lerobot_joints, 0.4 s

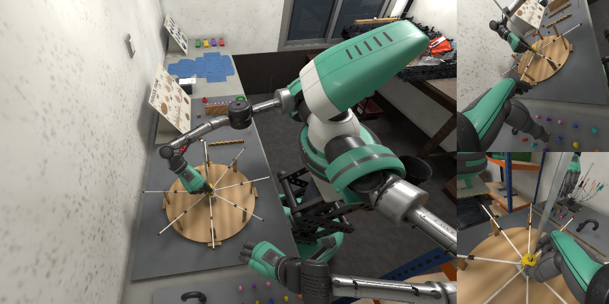R joints 97 -3 -84 29 123 -105 -71, 520 23 113, -39 -19 -90, -44 90 1, 14, tips 15 26 124, 15 65 125, 7 44 63, -10 42 56, -22 41 51. L joints 66 113 -52 124 130 -58 -49, 379 349 176, 0 1 -100, -57 82 1, 96, tips 15 12 123, 21 -106 124, 4 -106 125, -12 -107 122, -28 -104 102. Torso joints 174. Base. Camera 494 516 826, -8 -68 -73, -99 14 -2
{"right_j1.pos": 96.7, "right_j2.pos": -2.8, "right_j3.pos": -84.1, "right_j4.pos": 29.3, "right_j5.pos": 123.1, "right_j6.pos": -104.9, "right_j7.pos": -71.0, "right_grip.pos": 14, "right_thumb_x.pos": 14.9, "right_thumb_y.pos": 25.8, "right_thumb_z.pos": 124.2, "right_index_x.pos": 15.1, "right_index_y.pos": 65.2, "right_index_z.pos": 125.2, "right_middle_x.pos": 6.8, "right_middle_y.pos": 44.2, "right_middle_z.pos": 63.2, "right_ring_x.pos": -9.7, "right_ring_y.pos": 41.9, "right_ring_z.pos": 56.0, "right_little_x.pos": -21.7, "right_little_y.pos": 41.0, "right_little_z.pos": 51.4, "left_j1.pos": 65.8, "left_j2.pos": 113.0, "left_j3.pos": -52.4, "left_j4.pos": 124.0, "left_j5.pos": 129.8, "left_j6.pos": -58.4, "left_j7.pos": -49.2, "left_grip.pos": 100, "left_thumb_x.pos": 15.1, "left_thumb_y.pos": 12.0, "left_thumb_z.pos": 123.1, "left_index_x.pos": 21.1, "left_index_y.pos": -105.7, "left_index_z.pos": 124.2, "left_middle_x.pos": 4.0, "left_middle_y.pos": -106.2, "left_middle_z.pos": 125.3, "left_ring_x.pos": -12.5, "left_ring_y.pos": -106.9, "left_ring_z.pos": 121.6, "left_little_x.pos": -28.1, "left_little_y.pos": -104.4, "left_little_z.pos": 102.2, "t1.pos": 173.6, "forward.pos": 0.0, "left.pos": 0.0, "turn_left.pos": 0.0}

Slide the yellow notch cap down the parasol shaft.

{"right_j1.pos": 96.2, "right_j2.pos": -2.2, "right_j3.pos": -84.1, "right_j4.pos": 30.3, "right_j5.pos": 122.8, "right_j6.pos": -104.3, "right_j7.pos": -70.9, "right_grip.pos": 0, "right_thumb_x.pos": 16.1, "right_thumb_y.pos": 40.3, "right_thumb_z.pos": 120.3, "right_index_x.pos": 17.2, "right_index_y.pos": 51.8, "right_index_z.pos": 121.3, "right_middle_x.pos": 6.8, "right_middle_y.pos": 44.3, "right_middle_z.pos": 63.2, "right_ring_x.pos": -9.8, "right_ring_y.pos": 41.7, "right_ring_z.pos": 56.3, "right_little_x.pos": -21.2, "right_little_y.pos": 40.6, "right_little_z.pos": 52.0, "left_j1.pos": 65.8, "left_j2.pos": 113.0, "left_j3.pos": -52.4, "left_j4.pos": 124.0, "left_j5.pos": 129.8, "left_j6.pos": -58.4, "left_j7.pos": -49.2, "left_grip.pos": 100, "left_thumb_x.pos": 15.1, "left_thumb_y.pos": 12.0, "left_thumb_z.pos": 123.1, "left_index_x.pos": 21.1, "left_index_y.pos": -105.7, "left_index_z.pos": 124.2, "left_middle_x.pos": 4.0, "left_middle_y.pos": -106.2, "left_middle_z.pos": 125.3, "left_ring_x.pos": -12.5, "left_ring_y.pos": -106.9, "left_ring_z.pos": 121.6, "left_little_x.pos": -28.1, "left_little_y.pos": -104.4, "left_little_z.pos": 102.2, "t1.pos": 173.6, "forward.pos": 0.0, "left.pos": 0.0, "turn_left.pos": 0.0}
